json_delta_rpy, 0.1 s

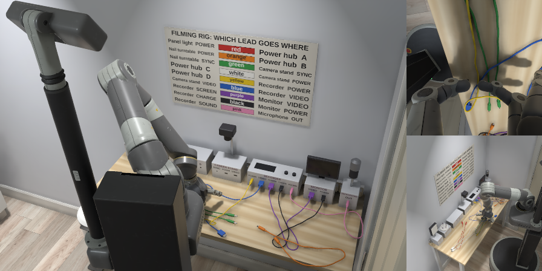R 375 -22 38, -1 -9 -100, 91 -42 3, 14, tips 0 -20 158, 30 124 157, 0 17 160, -30 125 157. Base. Camera -809 -318 1312, 79 17 -59, 16 -99 -6

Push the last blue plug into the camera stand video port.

{"arm": {"position": {"x": 4.9, "y": 8.0, "z": -8.1}, "rotation": {"roll": 0.0, "pitch": 0.0, "yaw": 2.4}}}
